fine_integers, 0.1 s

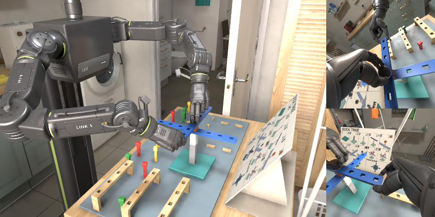R 584 -182 1037, 1 64 -77, 100 -2 0, 14, tips 12 20 104, 13 56 105, 6 38 52, -9 36 47, -18 35 42. L 587 -37 1061, 0 3 -100, -35 93 3, 30, tips 12 -18 104, 20 -61 105, 5 -61 105, -9 -35 47, -18 -35 43. Base. Camera 860 -810 1476, -41 80 -43, 89 45 -2
58381,-18203,103694,-18344,-18025,-6677,1384,1246,2047,10407,1267,5584,10498,578,3799,5239,-887,3571,4672,-1836,3533,4236,58694,-3663,106082,-5653,30868,434,3042,1240,-1801,10422,1960,-6137,10495,517,-6068,10497,-868,-3497,4717,-1844,-3506,4308,0,0,0

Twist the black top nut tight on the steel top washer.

58414,-18270,103711,-18373,-18001,-6698,13,1366,3432,10030,1471,4207,10097,579,3752,5272,-907,3593,4646,-1802,3531,4232,58483,-3814,106099,-13519,28405,59,3011,1236,-1852,10417,1942,-6129,10485,513,-6028,10483,-901,-3554,4660,-1799,-3460,4307,-2,10,3
